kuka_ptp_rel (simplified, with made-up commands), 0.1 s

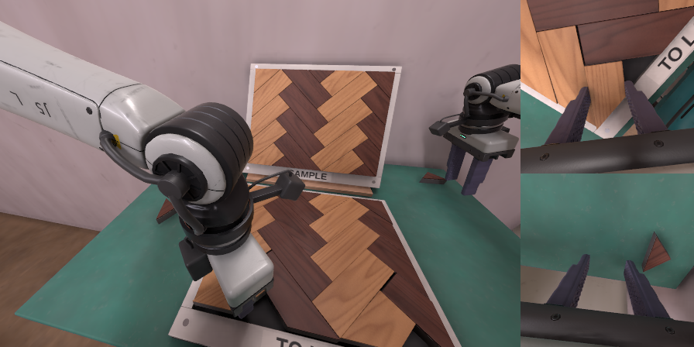R joints 106 36 -109 44 -94 96 -85, 598 -490 62, -1 -34 -94, 100 -3 -1, 53. L joints 129 25 -104 131 -60 71 48, 264 68 49, 0 0 -100, -74 -67 0, 53. Torso joints 373. Base. Camera 156 12 374, 79 11 -60, 14 -99 0

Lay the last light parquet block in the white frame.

L: PTP_REL {A1 -0.12, A2 -0.05, A3 -0.15, A4 0.11, A5 -0.25, A6 -0.17, A7 0.12}
L: GRIP(43.4)
